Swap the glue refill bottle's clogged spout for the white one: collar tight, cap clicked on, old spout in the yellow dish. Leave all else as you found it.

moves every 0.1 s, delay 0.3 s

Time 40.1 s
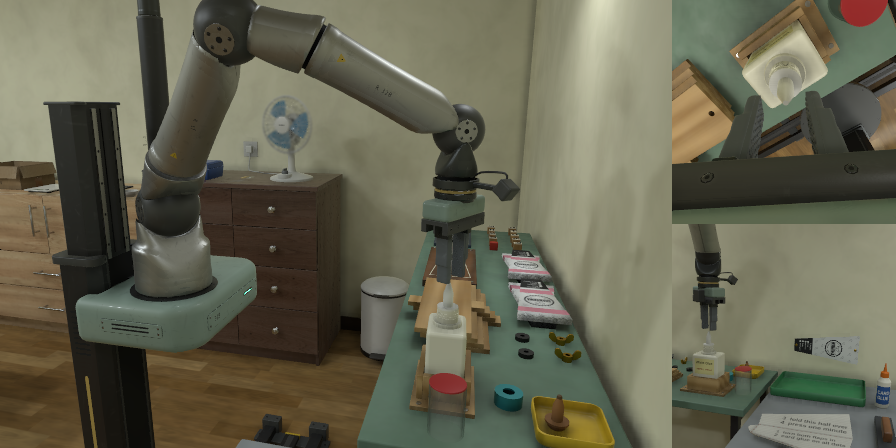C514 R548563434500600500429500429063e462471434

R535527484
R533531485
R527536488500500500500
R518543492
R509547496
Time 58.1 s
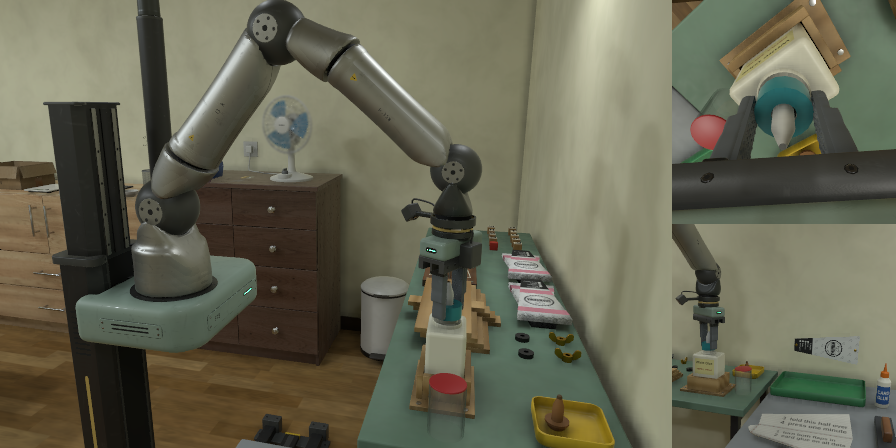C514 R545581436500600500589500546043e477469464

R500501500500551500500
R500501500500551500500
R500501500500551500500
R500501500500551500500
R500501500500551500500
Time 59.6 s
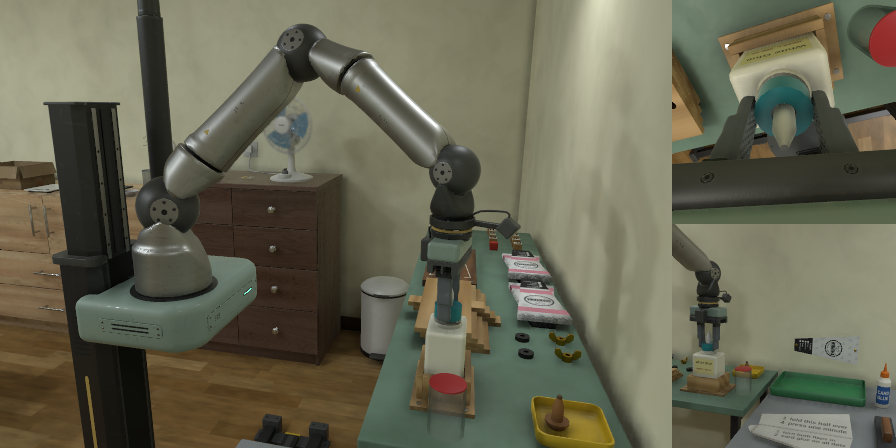C514 R545581436500600500451500413044e486475486

hold
hold
R500501500500501500515
hold
R500500500
hold
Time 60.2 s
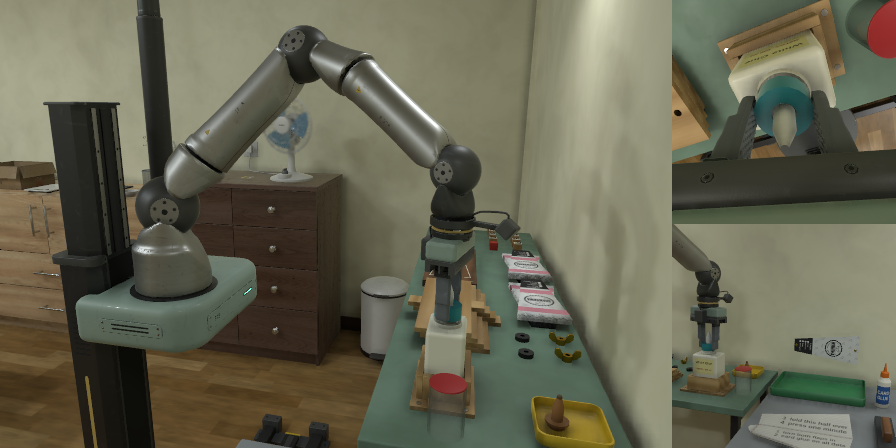C514 R545581436500600500448500414058e486475486

R500500500500492500500
R500500500500479500500
R500499500500466500500
R500499500500455500500
R500500500500450500500
R500500500500448500500
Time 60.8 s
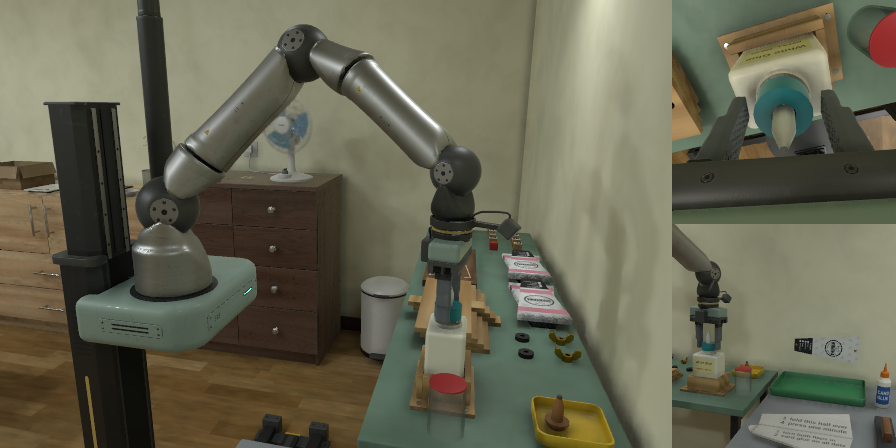C514 R545581436500600500468500405058e485474483

R500500500500454500500
R500499500500468500500
R500500500501481500500
hold
R500500499500499500500
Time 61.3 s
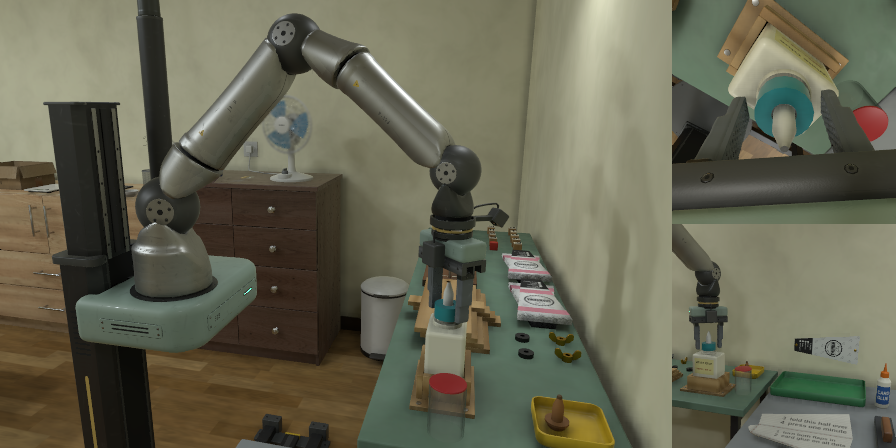C514 R545581436500600500554500416058e482471476

hold
hold
R500500500500500500460
R500500500500500500460
R500500500500500500460
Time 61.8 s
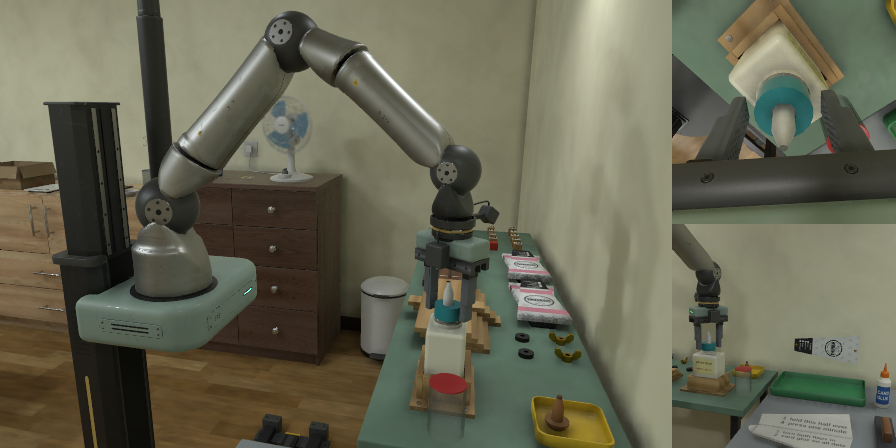C514 R545581436500600500563500422058e482471475

R500500500500500500490
R500500500500508500490
R500501500500521500490
R499501500500534500500
R500501500500546500500
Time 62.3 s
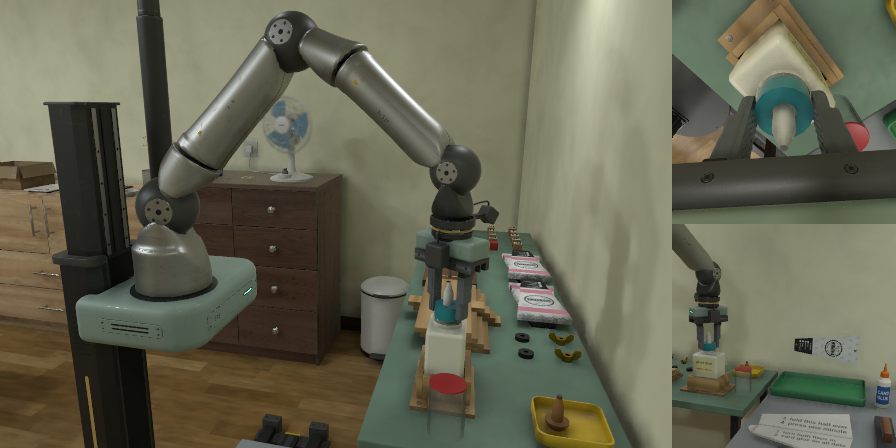C514 R545581436500600500556500417044e482471475

R500500500500553500500
R500500500500554500490
R500500500500547500490
R500500500500534500490
R500500500500520500460
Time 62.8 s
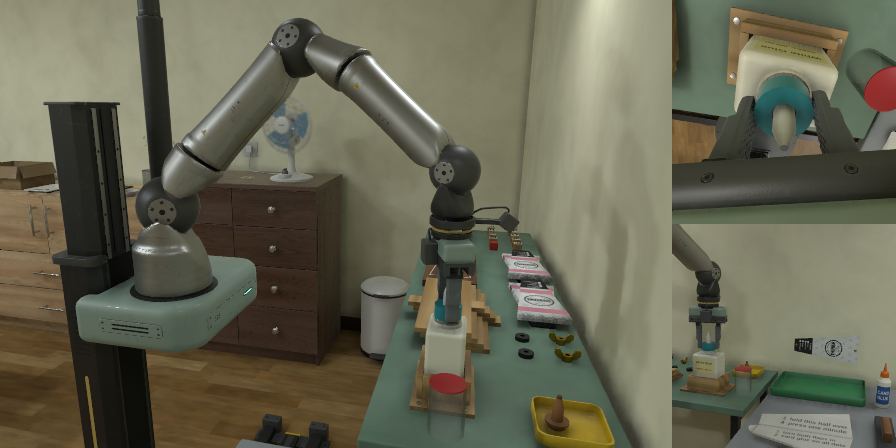C514 R545581436500600500480500402044e485474483

R500500500500509501490
R500500499500504501490
R500500499500502500490
hold
hold
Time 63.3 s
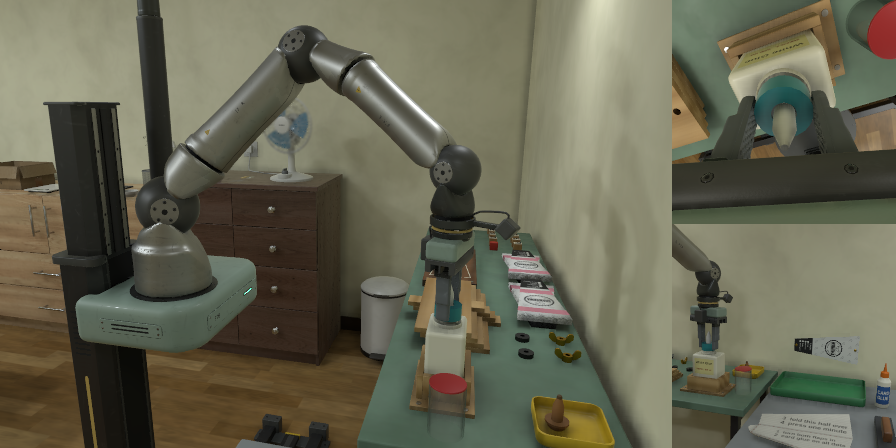C514 R545581436500600500449500414043e486475486

hold
R500500500500501500523
hold
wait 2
R500494500e500500505
R500482500e497498511
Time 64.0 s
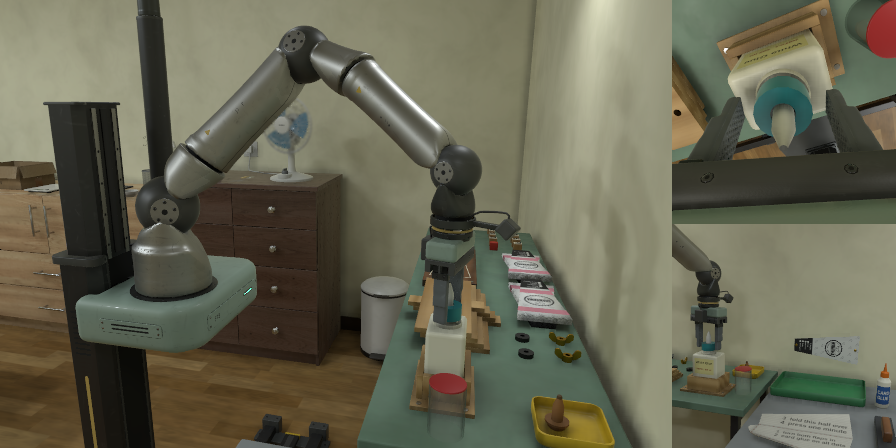C514 R545581436500600500448500414066e486475486

R501470501e491493509
R500462500
R499464494500493500500
R498473487500482500500
R497487478500469500512
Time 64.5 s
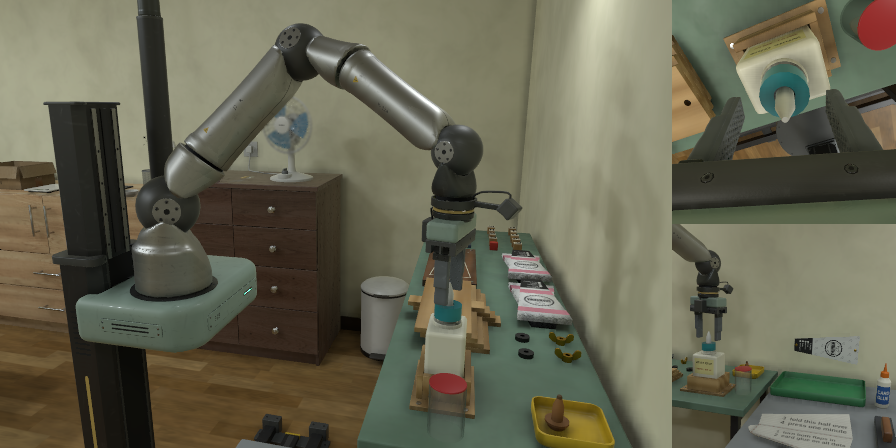C514 R545569436500600500448500414066e483472489

R494502470500457500500
R493510465500451500500
R493512464500449500500
R494514466500451500500
R495517470500456500500
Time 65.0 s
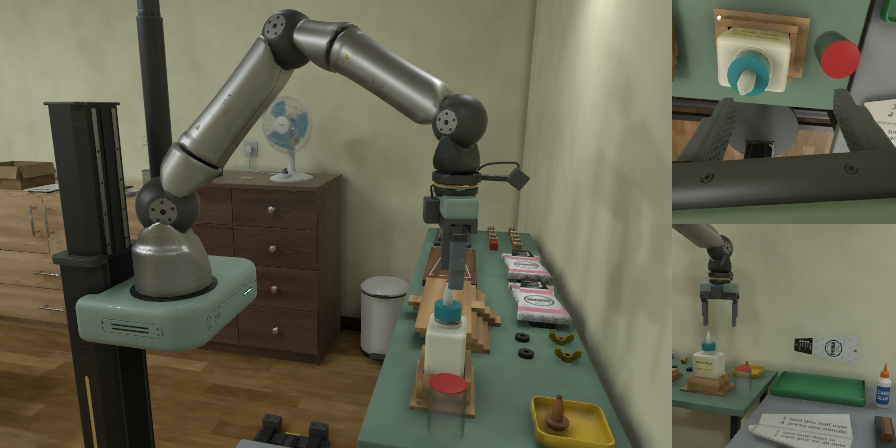C514 R542564422500600500511500401078e480470478

R496526476500466500500
R497540485500478500500
R498543493500488500500
R499534498
R500519500
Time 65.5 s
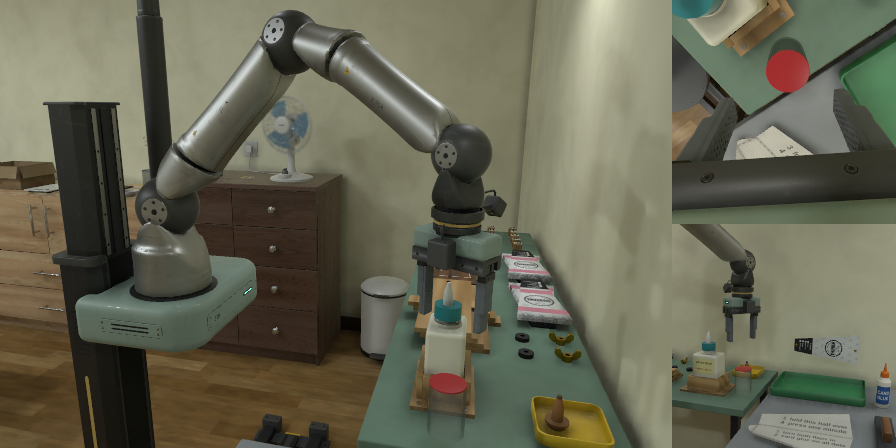C514 R540577408500600500574500432078e483474463

R500508500
hold
hold
hold
R500512501
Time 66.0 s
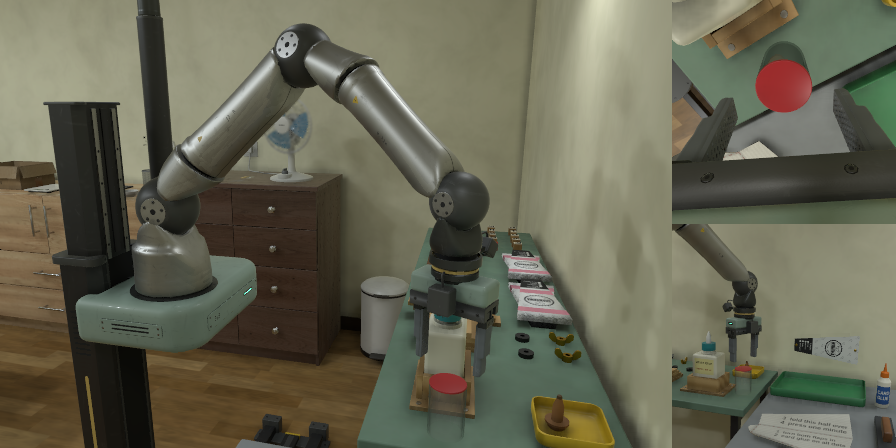C514 R539587407500600500576500435078e487478461

R500526501
R501536500
R500539500
R500531500
R500520500
R500509500
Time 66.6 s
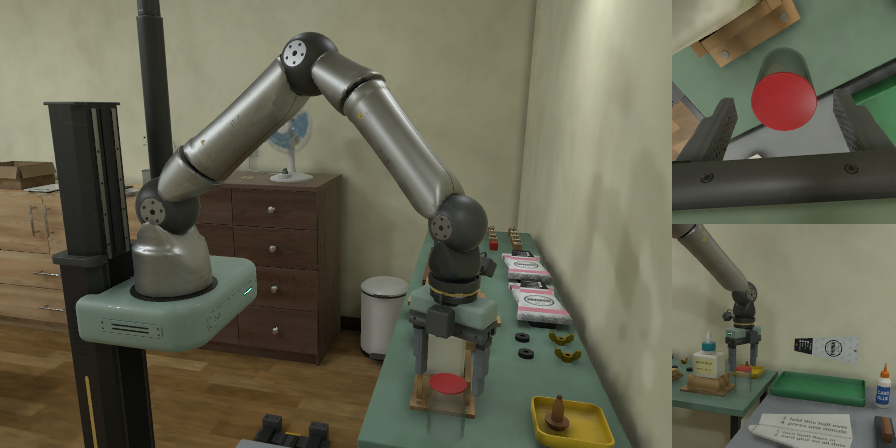C514 R539600407500600500576500435078e492485458

hold
hold
hold
R500500500
R500500500500500500471
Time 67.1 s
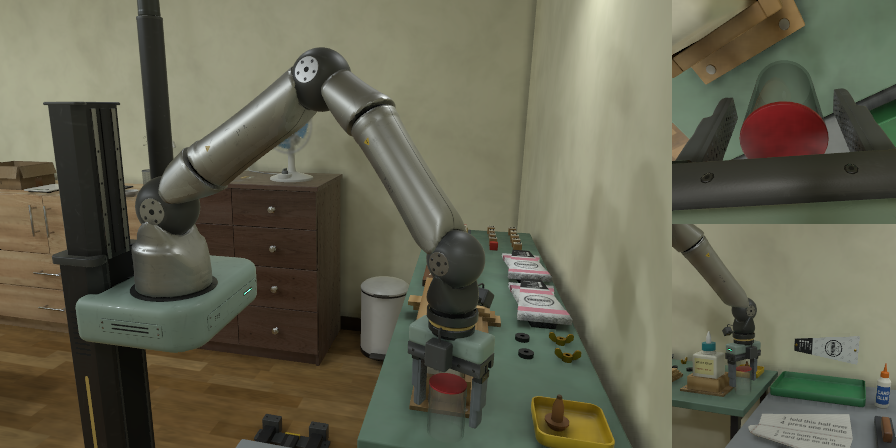C514 R539607407500600500576500435078e494488457

hold
hold
hold
R500493500
R500481500500500500495
R500469500
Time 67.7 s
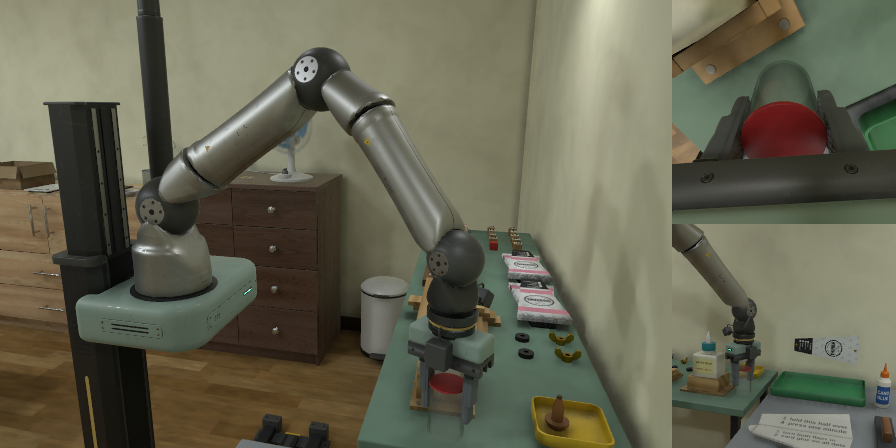C514 R539607407500600500576500435052e494488457

R500461500
R500457500
R500456500
R500456500
R500456500
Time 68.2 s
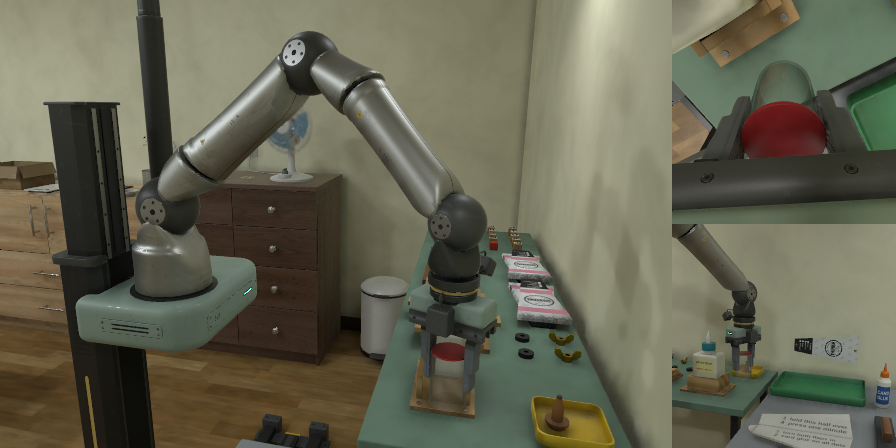C514 R539587407500600500576500435051e488479461

R501457502
R501458504
R503464515
R506473531
R509483544
